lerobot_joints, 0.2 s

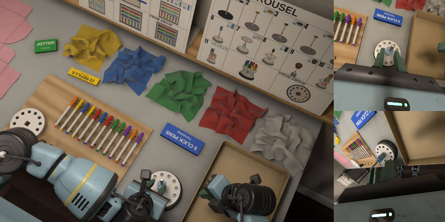R joints 122 31 -80 63 -65 88 -142, 625 -160 169, -10 51 -86, -11 -86 -50, 0. L joints 143 1 -109 94 73 -78 105, 564 -38 145, 61 10 -79, 16 -99 0, 26. Torso joints 352. Base. Camera 406 -198 1163, 33 26 -91, 62 -79 0
{"right_j1.pos": 122.5, "right_j2.pos": 31.1, "right_j3.pos": -80.3, "right_j4.pos": 63.0, "right_j5.pos": -64.6, "right_j6.pos": 88.5, "right_j7.pos": -141.6, "right_grip.pos": 0, "left_j1.pos": 143.0, "left_j2.pos": 1.4, "left_j3.pos": -109.4, "left_j4.pos": 94.3, "left_j5.pos": 73.2, "left_j6.pos": -77.9, "left_j7.pos": 105.2, "left_grip.pos": 24, "t1.pos": 351.9, "forward.pos": 0.0, "left.pos": 0.0, "turn_left.pos": 0.0}

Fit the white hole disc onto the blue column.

{"right_j1.pos": 122.5, "right_j2.pos": 31.0, "right_j3.pos": -80.3, "right_j4.pos": 62.9, "right_j5.pos": -64.6, "right_j6.pos": 88.5, "right_j7.pos": -141.6, "right_grip.pos": 0, "left_j1.pos": 145.1, "left_j2.pos": 7.9, "left_j3.pos": -108.8, "left_j4.pos": 101.3, "left_j5.pos": 74.8, "left_j6.pos": -76.0, "left_j7.pos": 102.1, "left_grip.pos": 24, "t1.pos": 352.0, "forward.pos": 0.0, "left.pos": 0.0, "turn_left.pos": 0.0}
